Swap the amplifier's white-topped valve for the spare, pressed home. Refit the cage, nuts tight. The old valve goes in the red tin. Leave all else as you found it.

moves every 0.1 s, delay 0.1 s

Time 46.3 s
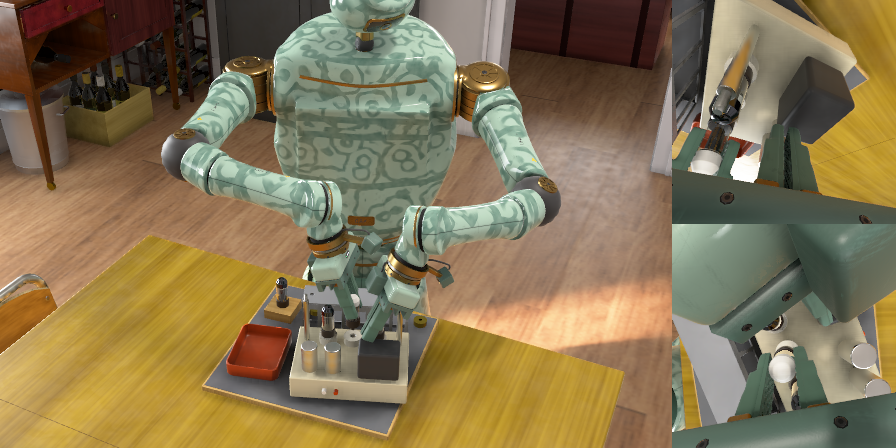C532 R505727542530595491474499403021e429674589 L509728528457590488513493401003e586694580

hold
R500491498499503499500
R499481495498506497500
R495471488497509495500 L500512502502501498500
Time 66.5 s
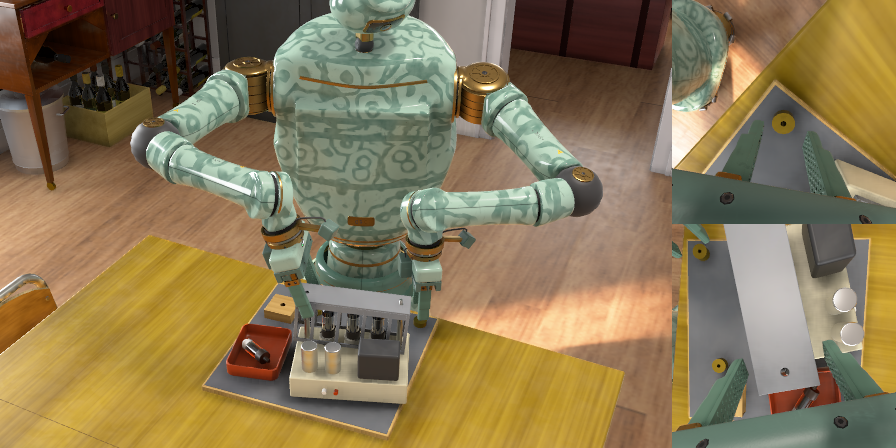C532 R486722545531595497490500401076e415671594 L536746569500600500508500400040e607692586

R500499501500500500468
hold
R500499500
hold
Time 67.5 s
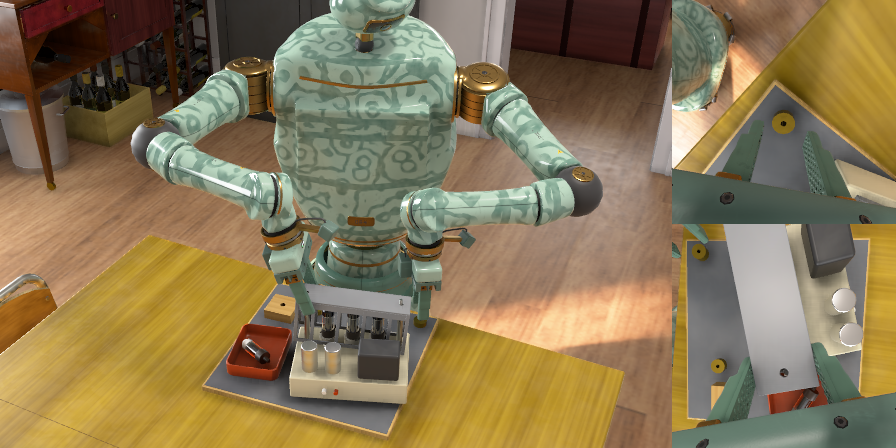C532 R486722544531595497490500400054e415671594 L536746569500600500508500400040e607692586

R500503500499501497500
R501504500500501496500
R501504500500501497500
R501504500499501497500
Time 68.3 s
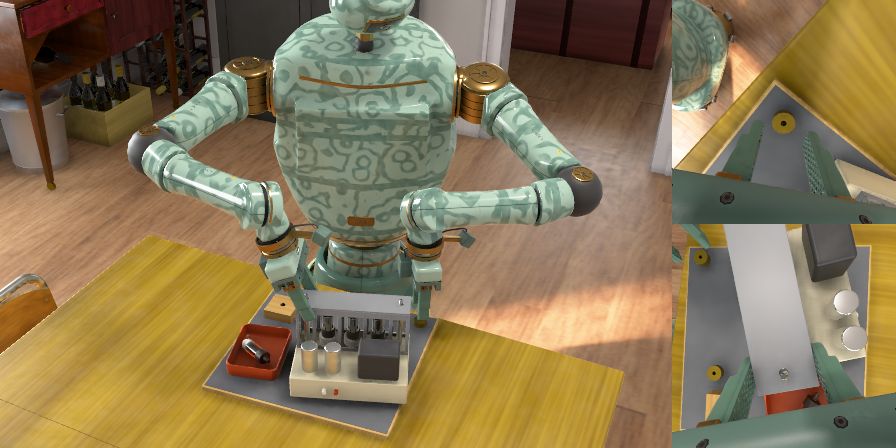C532 R486725544538593496490500400054e413675596 L536746569500600500508500400040e607692586

hold
hold
hold
R499497501
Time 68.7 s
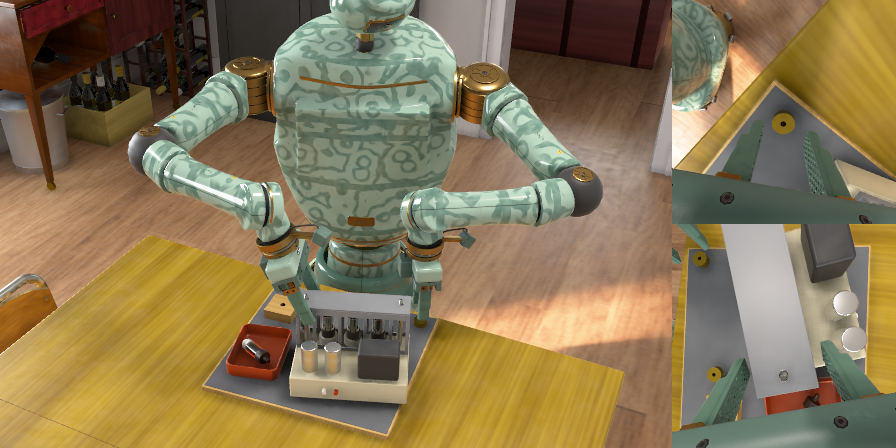C532 R487725544538592496489500401072e413676596 L536746569500600500508500400040e607692586

R499488501500498502500
R499479503500497505500
R500472514500495508500
R500472527500493511500
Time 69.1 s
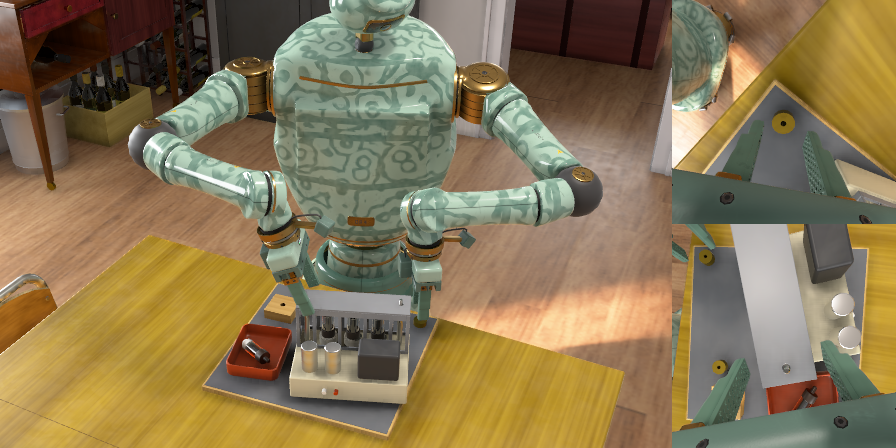C532 R486718546532595498494499400072e414669595 L536746569500600500508500400040e607692586

R500482541500493512500
R500495552500493512500e494488505
R500509554500492512500
R501520549500492512468
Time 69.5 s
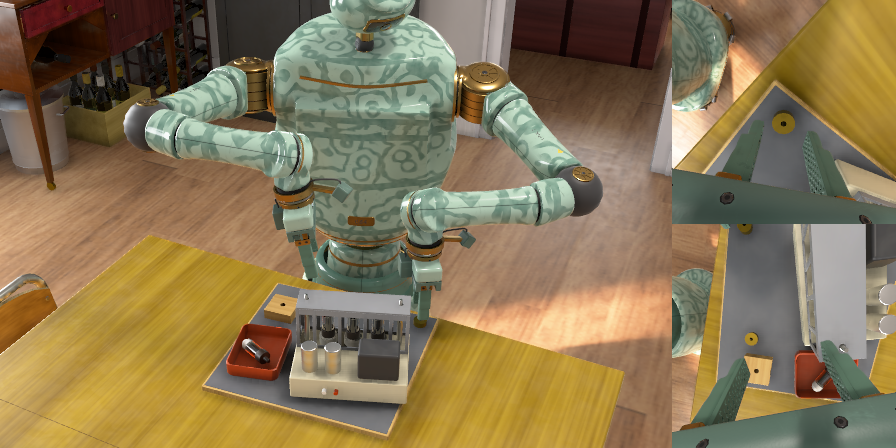C532 R486715566514599499505498400072e412662597 L536746569500600500508500400040e606692586

R501534536501493512500
R500547523501493510500
R499552513501496506500
R500549506
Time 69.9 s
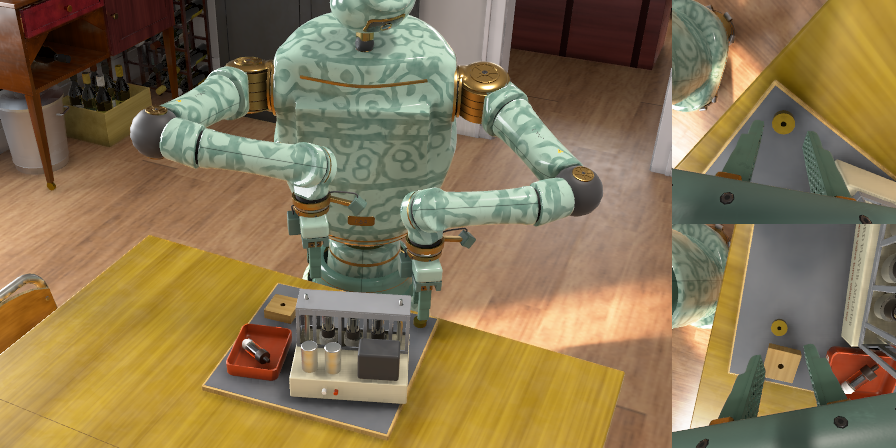C532 R486733577500600500514500401040e416668594 L536746569500600500508500400040e606692586

R500539503
R500526502
R500513501
hold
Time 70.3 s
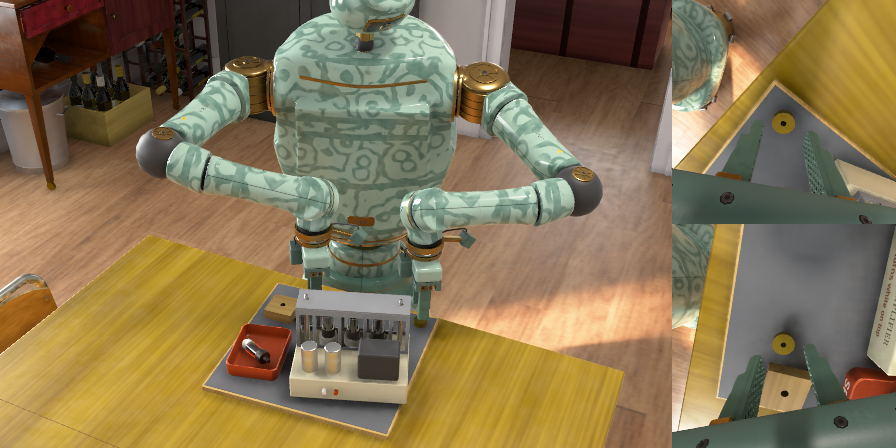C532 R486746578500600500514500401040e417676594 L536746569500600500508500400040e606692586

hold
hold
hold
hold
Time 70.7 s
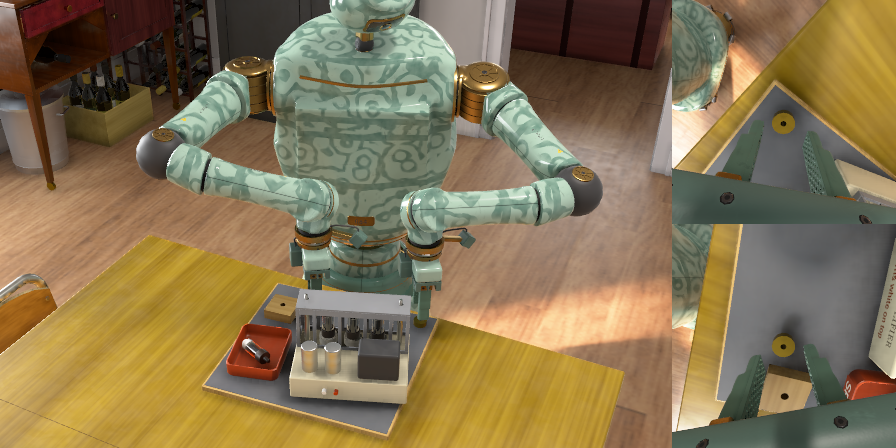C532 R486746578500600500514500401040e417676594 L536746569500600500508500400040e606692586

R501508500 L500509500
R501517500500499500500 L500517501
R500520501 L500520501500500499500
R500517501 L500518500
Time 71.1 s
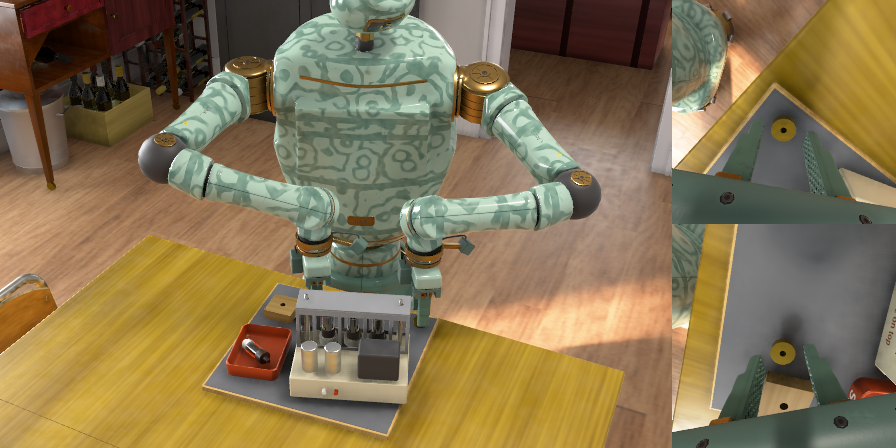C532 R486752578500600500515500401040e418679594 L536752569500600500508500400040e606695587

R500510501 L500510501
hold
hold
R500500500499500500474 L500499500500500500474
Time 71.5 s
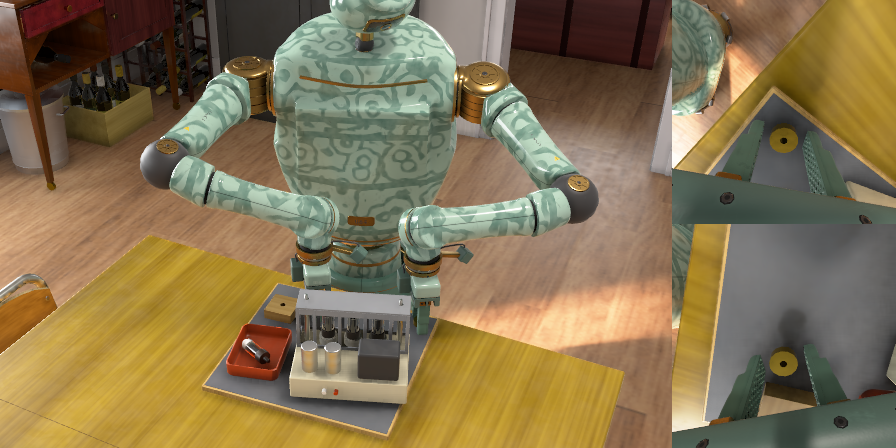C532 R487755578500600500515500401040e418681594 L536755569500600500508500400040e606696587

R500500500
hold
hold
R500498501 L500498501
R500489500500497500500 L500490501
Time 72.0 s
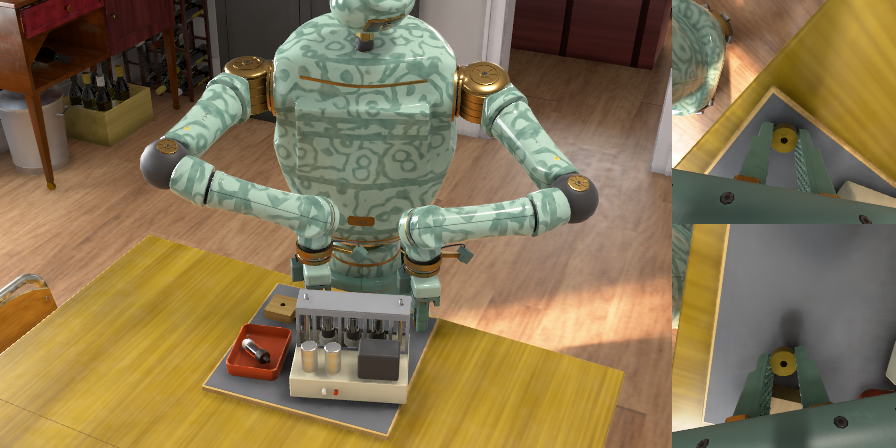C532 R487755578500600500515500401023e418681594 L536755569501600500508500400023e606696587

R500477500500492500500 L500479500500499500500
R500464499500487500500 L499466500500498500500
R499454497501483500500 L498456499500498500500
R499451490501482500500 L494451495501498500500
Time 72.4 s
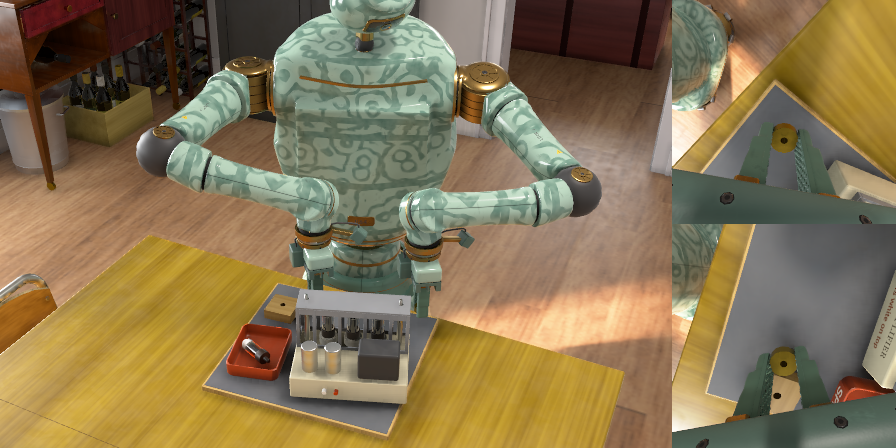C532 R486740577500600500533499405023e417670594 L536741569500600500511499401023e606689585

R498452482500481500500 L490451491501497500500
R496453476500481500500 L486452487500497500500
R495456473500481500500 L484455484500498500500
R496465468500481500500 L483463475500497500500
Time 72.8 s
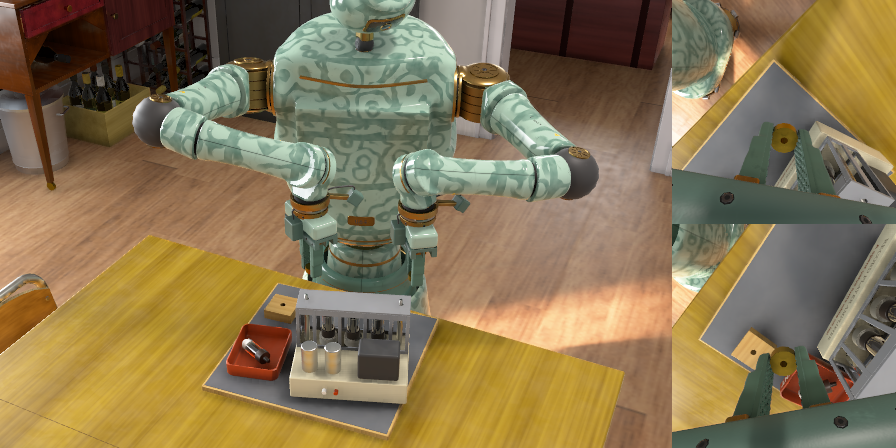C532 R485720567500600500558500419023e418656595 L530721563500600501514500401023e599677580

R496475462500481500500 L483473465499497500500
R495489456500481500500 L485487459499497500500
R495499455499482500500 L487499459
R497502464499486500500 L491503466499498501500
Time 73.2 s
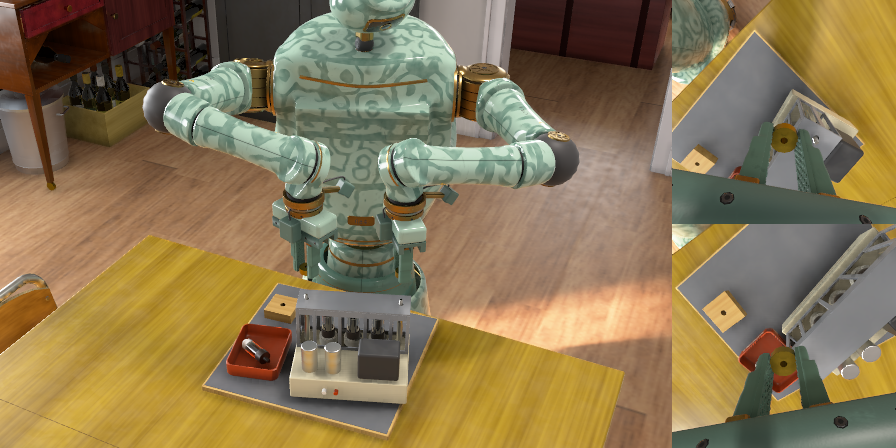C532 R483714549501600501578500438023e425653593 L523714547501600501518501402023e588670577

R498502476499491500500 L495502477
R499501488499495501500 L497501489
hold
R500500500499500500500
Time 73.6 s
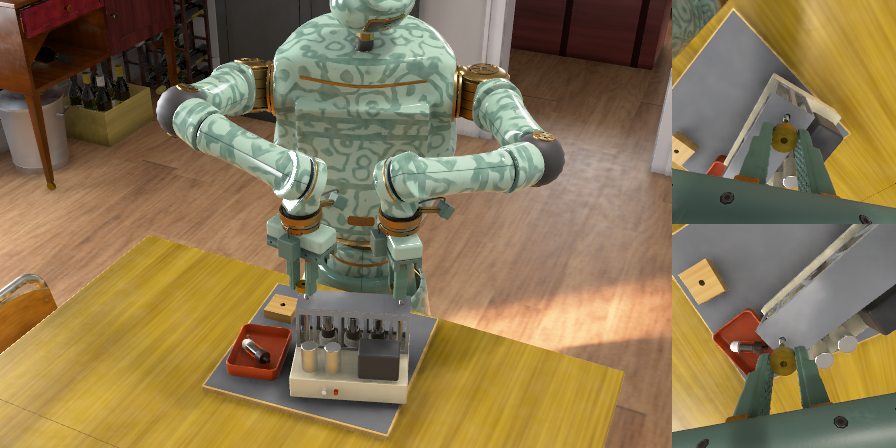C532 R483714542500600500584500445023e430653591 L522715540500600500519500402023e584670576

hold
hold
R502501503500494500500 L503501501500495500500
R503502505500489500500 L505501502500489500500
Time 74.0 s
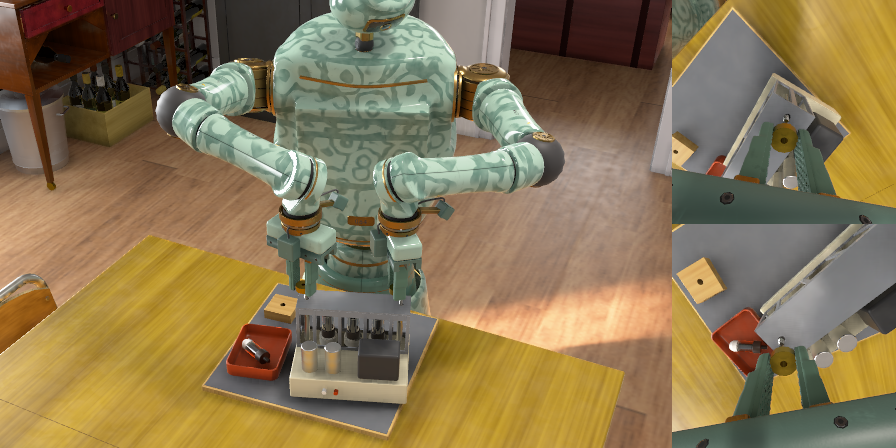C532 R483715543500600500585500448023e429653591 L522715540500600500522500403023e584670576

R504502506500487500500 L506502503500487500500
R503501506500486500500 L506502502500487499500
R502502504500487500500 L504502501500488499500
R501503501501489500500 L501503501500489500500
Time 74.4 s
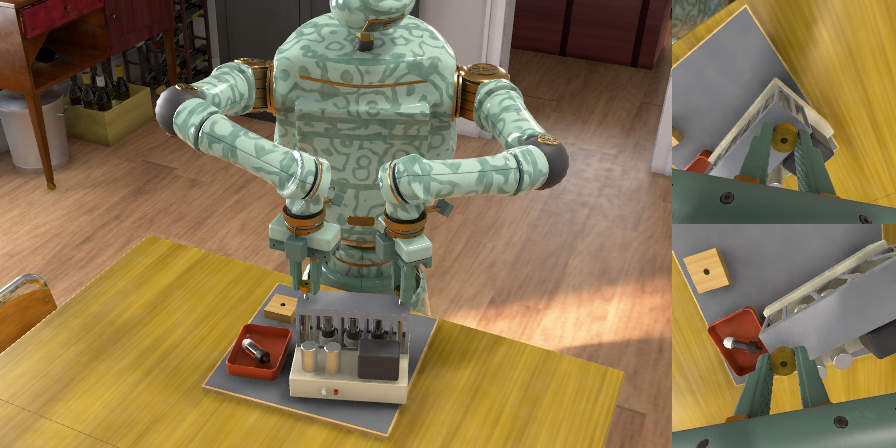C532 R484716545500600500594500466023e429653591 L524716541501600500541500409023e586672577

R499505499501490500500 L498505500500491500500
R498507498500492500500 L497507499500492500500
R498507499499494500500 L498506500499494500500
R500506501500496500500 L500506501500496500500
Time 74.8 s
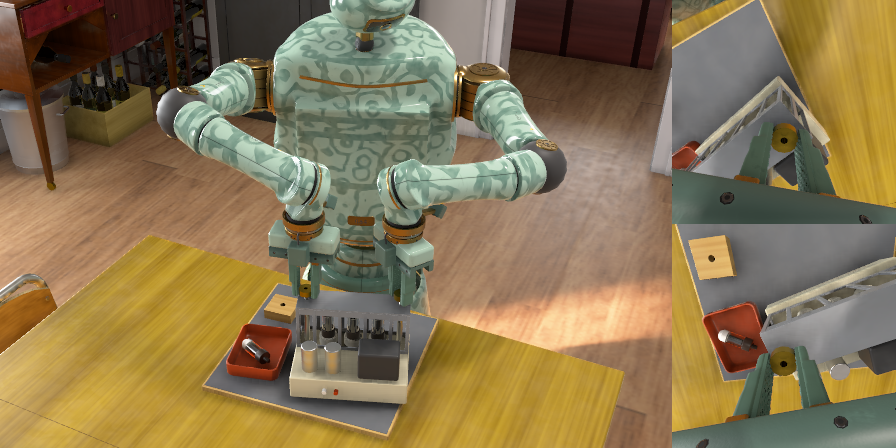C532 R484719544500600500598500478023e429655591 L523719541500600500552500414023e585674577

R500502501500498500500 L501503501500498500500
L501501501500499500500
hold
hold
R500502501500521501500 L501501501500521500500
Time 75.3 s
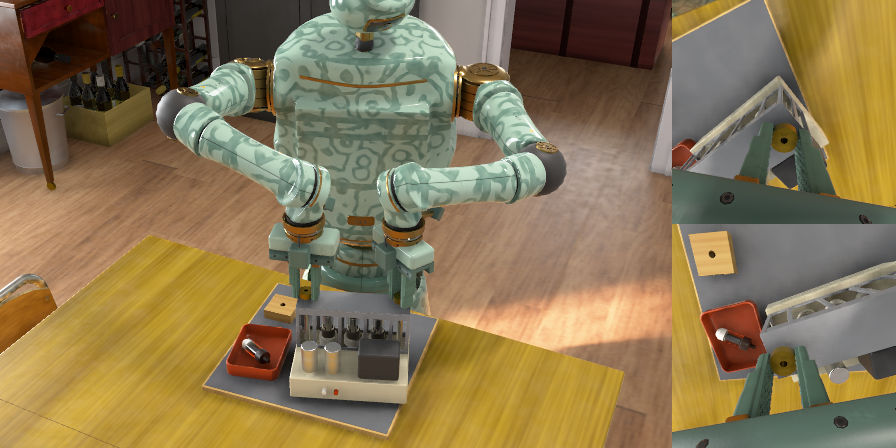C532 R484719544500600500598500480023e429655591 L524720541500600500553500415023e586675577

R500502501500543501500 L501501501500543500500
R500502501500553500500 L501501501500553500500
R500502501500555500500e497509499 L501501500500555500500
R500502501500556500500 L501501500501556500500
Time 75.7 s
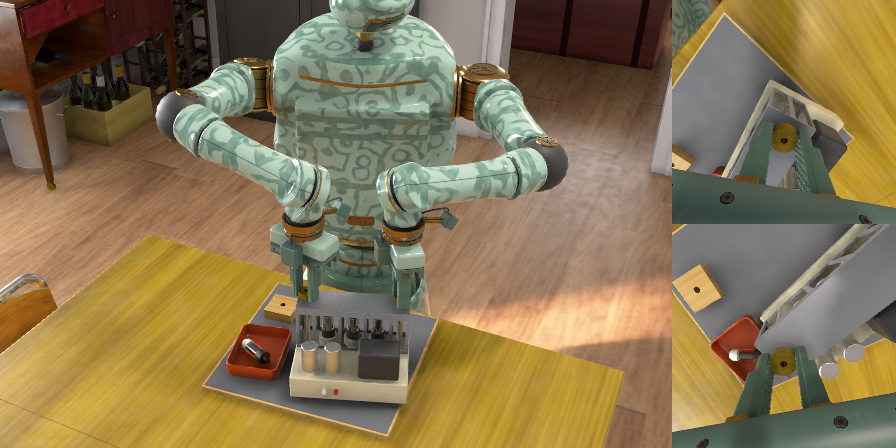C532 R484719544500600500569500427023e429657591 L524720541500600499495500400023e586671577

R501502501500557500500 L501501500501556500500
R501502501500557500500 L501501500500556500500
R501502500500556500500 L501501500501557500500
R501502500500556501500 L501501500501556500500
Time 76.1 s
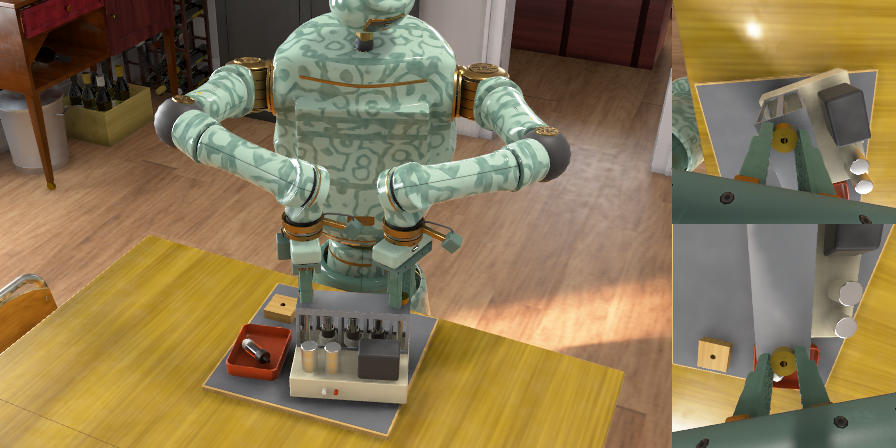C532 R483719544500600500492500400023e428659591 L524720541500600499422500437023e587666577

R501502500500557501500 L500501500501556500500
R501502500500556500500 L500501500501555500500
R501502500500556500500 L500501500500555500500
R501502500500556500500e500512498 L500501500500555500500
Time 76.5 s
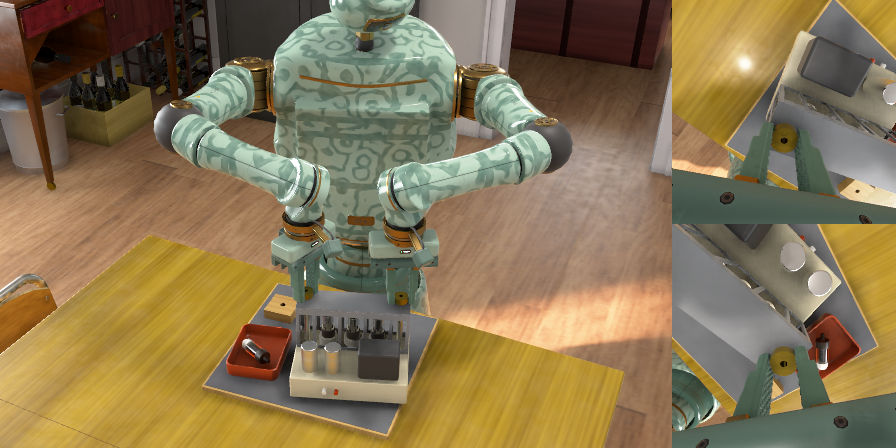C532 R484719544500600500421500439023e427662590 L524720541500600499401500516023e587663577

R501502499500556500500 L500501499500556500500
R501502499500556500500 L500501499500555500500
R501502499500557500500 L500501499500555500500
R500502499500557500500 L500501500500556499500
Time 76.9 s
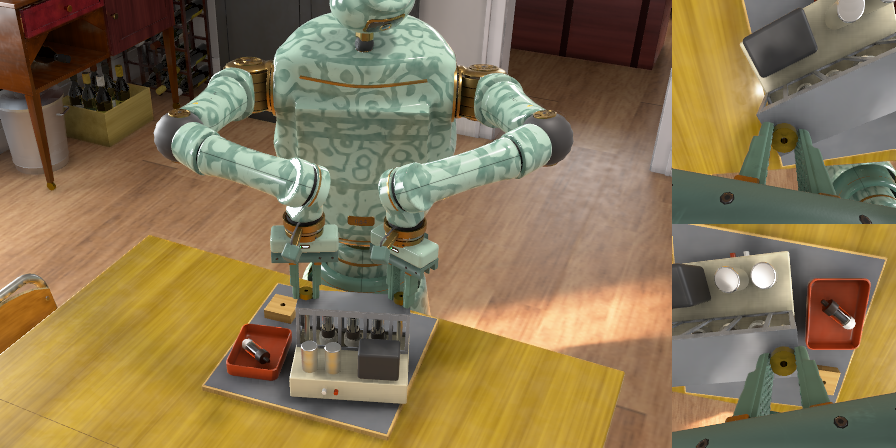C532 R484719544500600500402500518023e427666590 L524720541499600500445500584023e586659578

R500502500500556500500 L500501500500556500500
R500502500500556501500 L500501500500555500500
R500502500500556501500 L500500500500555499500
R500502500500556500500 L500500500500555500500
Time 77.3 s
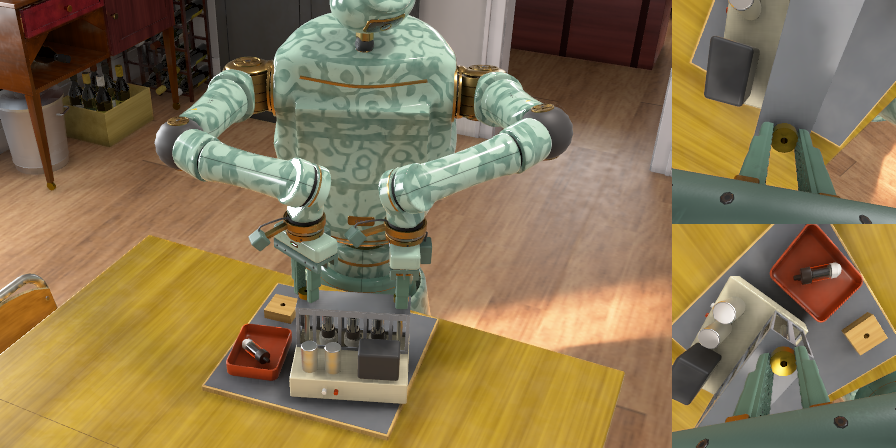C532 R484719544500600500448500585023e427670590 L524720541499600500526500597023e586657578

R500502500500556500500e502514500 L500500500500555500500
R500501501500555501500 L500500500500554500500e499500500
R500502501500550500510 L500501500500549500510
R500502501500531500500 L500501500499530500500
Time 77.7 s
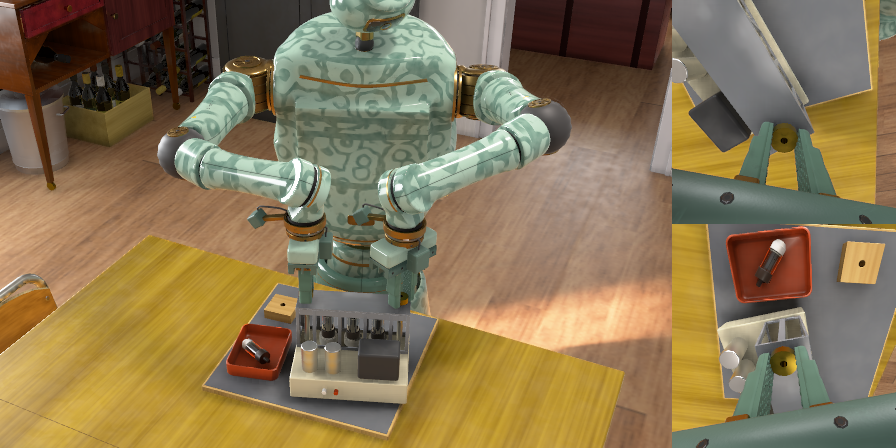C532 R484719544500600500526500597023e428675589 L524720541500600501588500548023e585656578

hold
R500499500500502500500 L501499500500501500500
hold
R500499501 L500499501
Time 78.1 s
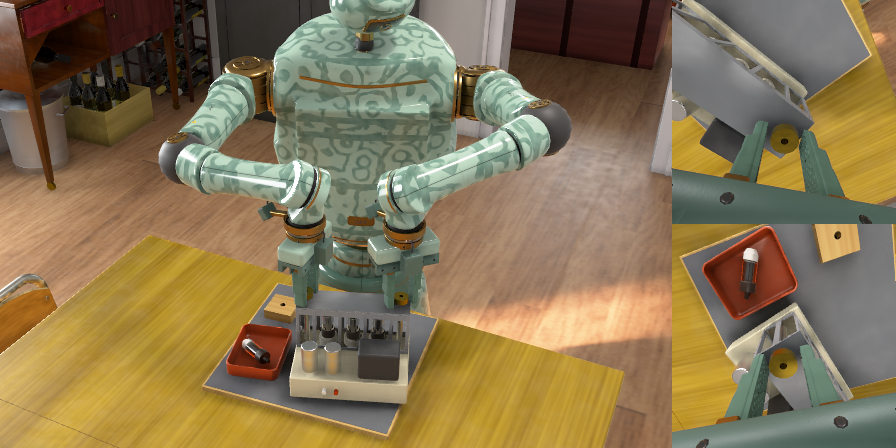C532 R484720544500600500543500590033e428676589 L524720541500600500595500531033e585656578

hold
hold
R500499500500484500500 L500499501500484500500
R500499500500467500500 L500499501500466500500
R500499501500455500500 L500500500500455500500
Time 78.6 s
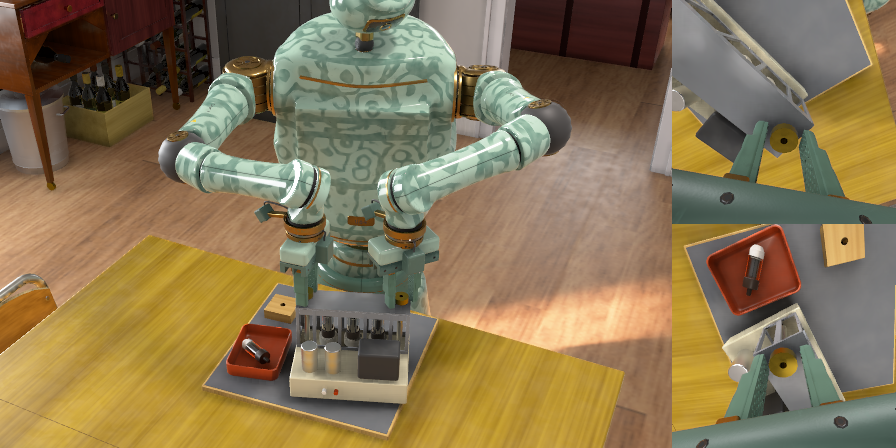C532 R484720544500600500520500598033e428674589 L524720541500600500584500554033e585656578

R500499501500448500500 L500500500500449500500
R499499500500445500500 L500499501500445500500
R500500500500445500500 L500499501500444500500
R500500501500445500500 L499499501500445500500
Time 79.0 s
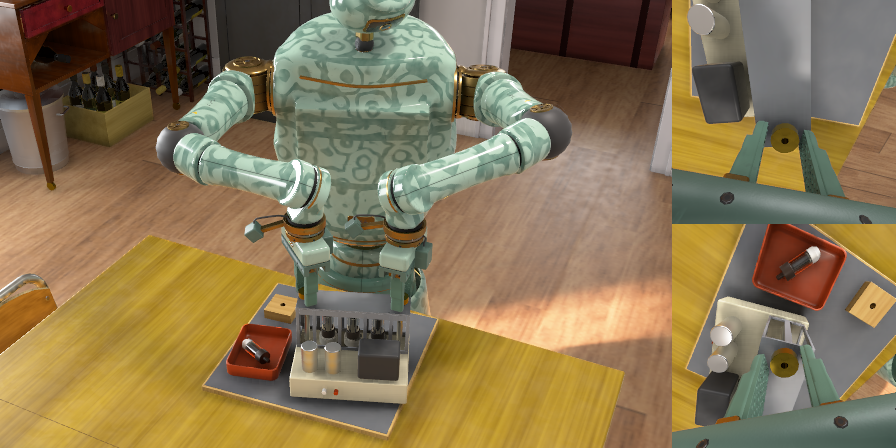C532 R484720544500600500443500582033e428669590 L524720541500600500520500598033e586658578

R500499501500445500500 L500500501500445500500
R500499501500445499500 L500500501500445500500
R500499500500444499500 L500499501500444500500
R500499500500444500500e501496500 L500499501500444500500
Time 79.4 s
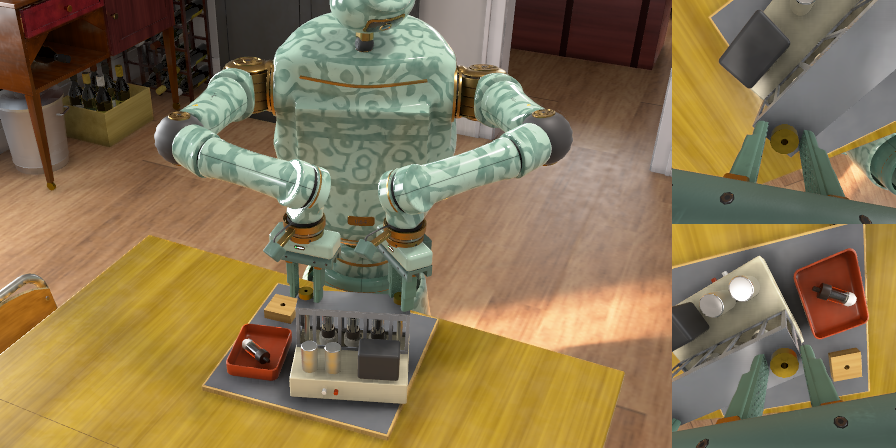C532 R484720544501600500401501513033e427665590 L524720541499600500441499580033e586660577

R500499500500445500500 L500500501500445499500
R500500501500445499500 L500499501500445499500
R500499501500445499500 L499499500500445500500
R500499501500445500500 L500500501500445500500
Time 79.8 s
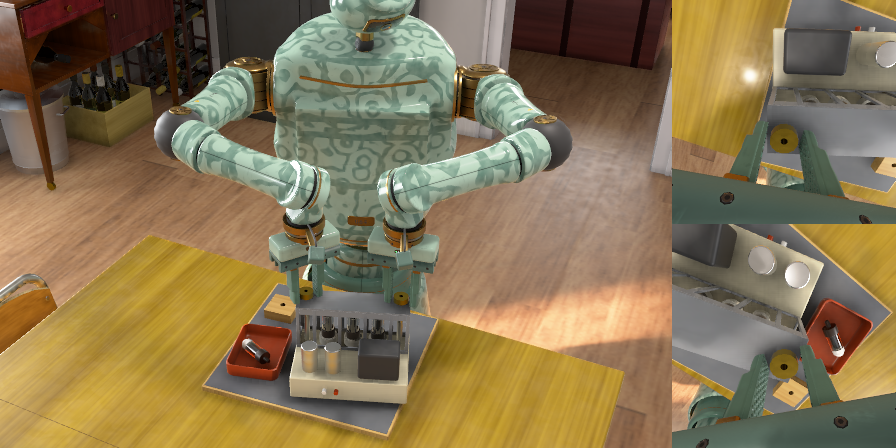C532 R484720544501600500424501435033e427663590 L523720541500600500401500510033e587663577

R500499501500444500500 L500500501500444500500
R500499500500445500500 L500499501500445500500e500511499
R500499500500445499500 L500499501500445499500
R500499501500444499500 L500500501500444499500
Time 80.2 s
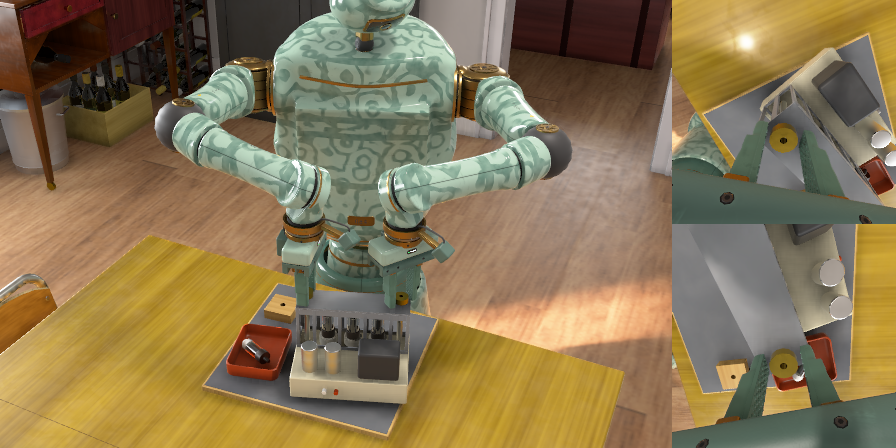C532 R484720544501600501497501400033e428659590 L524720541500600500426500433033e587668577

R499499501500445500500 L500500500500445500500
R499499500500445500500 L500499501500445500500
R500499500500446500500 L500499501500446499500
R500499500500452500500 L499500501500452499500
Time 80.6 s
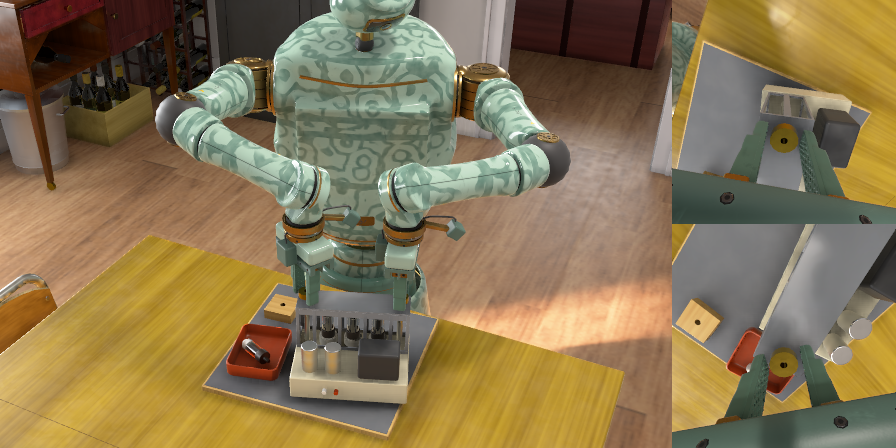C532 R484719544500600500572500430033e429656591 L524720541500600500500500400033e586671577

R500500501500460500500 L500499501500461500500
R500500501500477500500 L500499501500477500500
R501499501500492500500
hold
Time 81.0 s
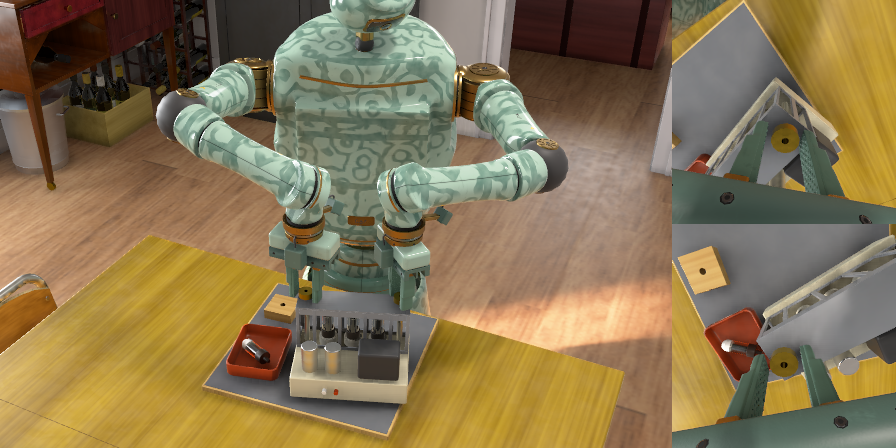C532 R484719544500600500593500462033e429655591 L523720541500600500537500407033e586673577

R500499500500501500481 L501499500500500500481
hold
R500499501500500500500 L500499501
hold
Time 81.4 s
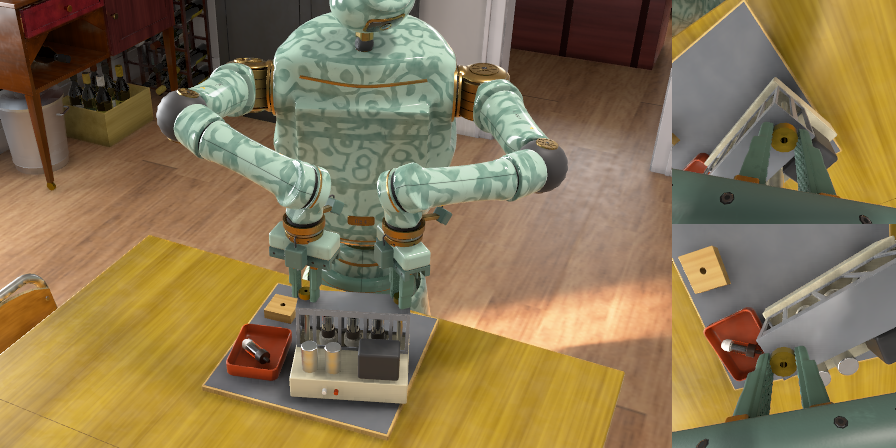C532 R484719544500600500592500462023e429655591 L524720541500600500537500407023e586673577

R500499501500503500500 L500499501500503500500
R500499501500516500500 L500499501500517500500
R500499501500532500500 L500499501500532500500
R500499501500544500500 L500499501500544500500
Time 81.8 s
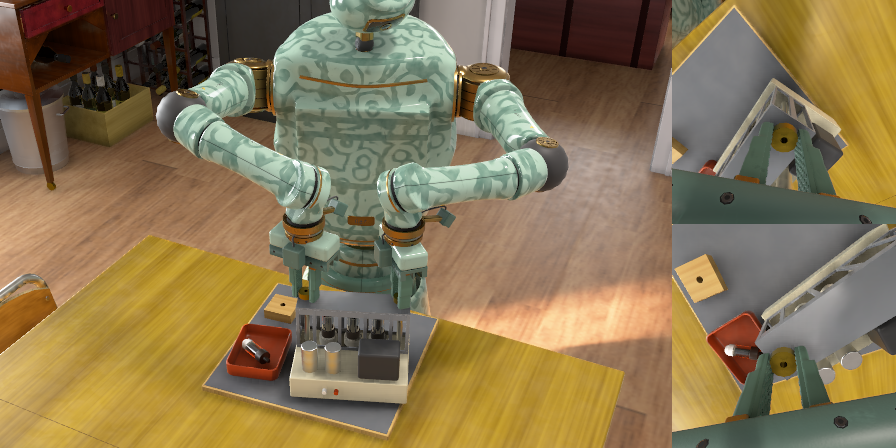C532 R484719544500600501580500440023e429656591 L524720541500600500513500401023e586672577

R500499501500552500500 L500499501500552501500
R501499501500555500500e498508499 L500499501500555501500
R501499500500555500500 L500499501500555501500
R501499500500555500500 L500499500500555501500
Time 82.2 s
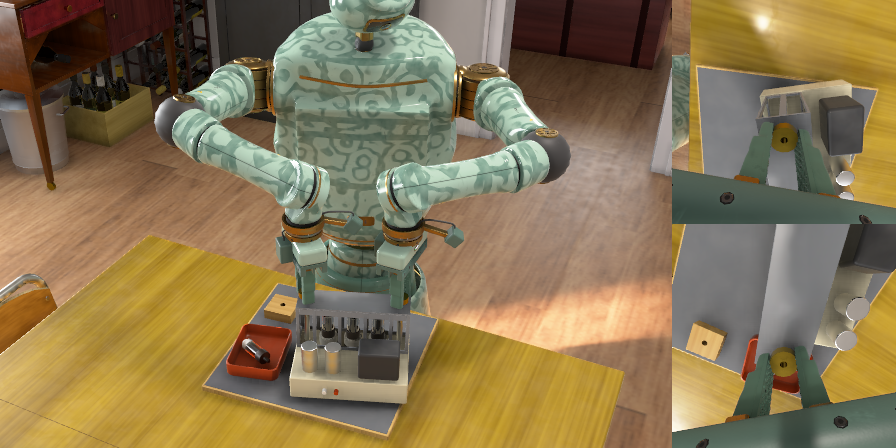C532 R484719544501600501513500401023e428659591 L524720541500600500437500422023e587667577

R501499500500556500500 L500499500500555501500
R501499500500555500500 L499499500500555501500
R501499500500555501500 L499499500501555501500
R501499499500555501500 L499499500501556501500
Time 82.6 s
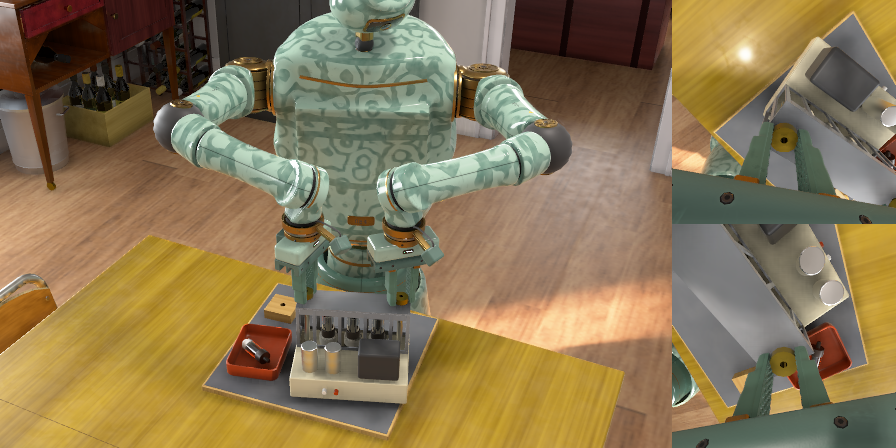C532 R484719544501600500435501424023e427661590 L524720541500600500400500494023e587663577

R501499499500555501500 L499499500501556501500
R501499499500555501500e500510499 L499499500501555501500
R500499499500555501500 L499499500501555501500
R500499499500556501500 L499499500501555500500
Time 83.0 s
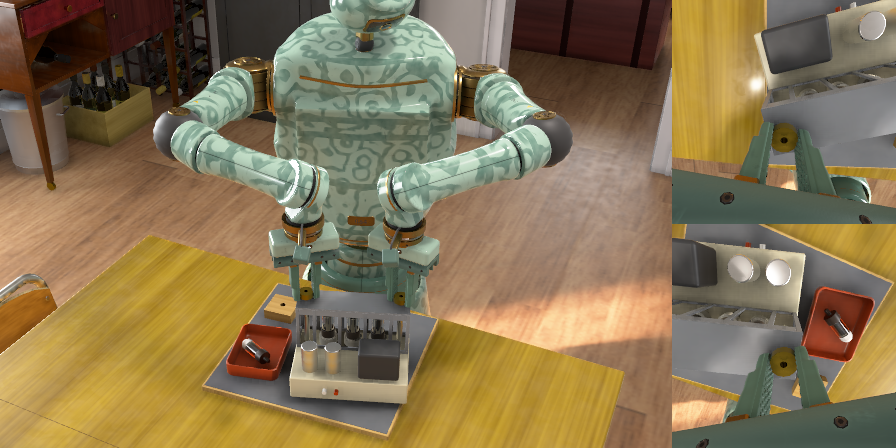C532 R484719544501600500400501497023e427665590 L524720541500600500429500570023e586660578

R500499499500556501500 L499499500501555500500
R500499499500555501500 L499499500501556500500
R500499499500555501500 L499499501501556500500
R500499500500555501500 L499499501501555500500
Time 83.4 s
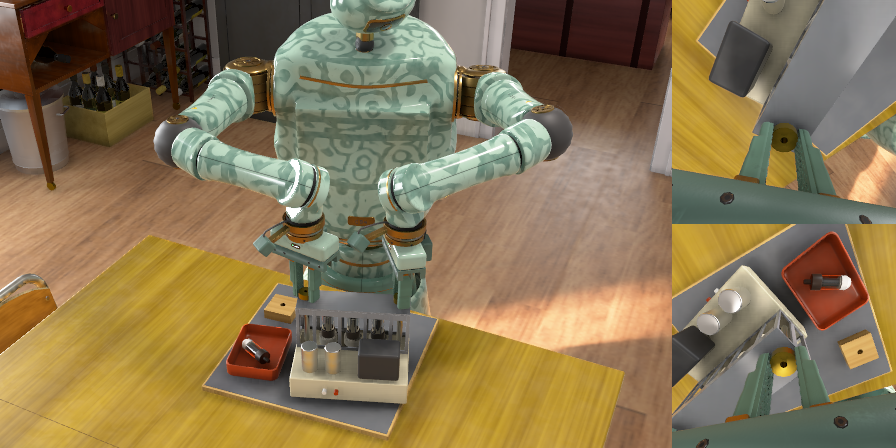C532 R484719544501600499431501572023e427669590 L524720541500600500504500600023e586657578

R500499500501555501500 L499499501501555500500
R500499500501556500500 L499499501501555500500
R499499500501555500500 L499499501500554500500
R499499500501548500500 L499499501500549499500
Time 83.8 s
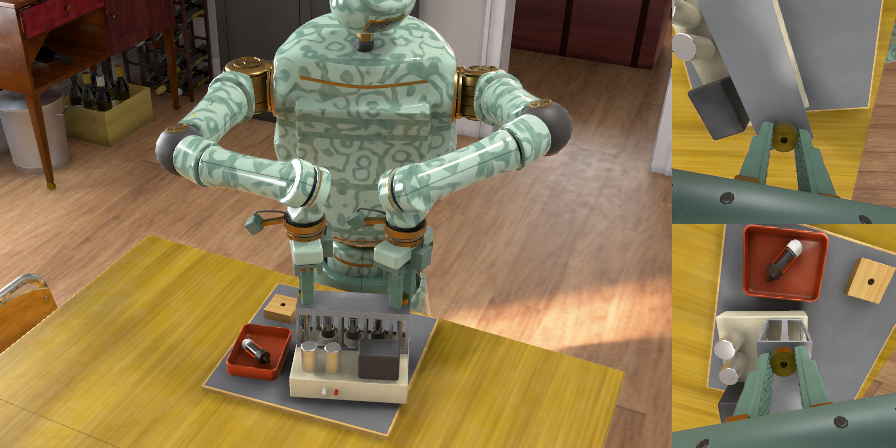C532 R484720544500600499507501600023e427673590 L524720541499600500576500565023e585655578

R499499500501539500510 L499499501500540499510
R499499501501523500500 L499499501500523499500
R500499501501508500500
L501500500500501500500
